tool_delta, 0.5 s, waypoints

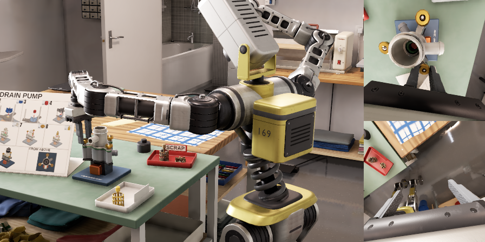R 257 345 2044, 0 100 0, 74 0 68, 110. L -333 568 1760, 4 100 -1, -67 2 -75, 23. Base. Camera 704, 0 27 96, 100 0 0

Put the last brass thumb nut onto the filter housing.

R500500500 L500501500501499511515 B500500500
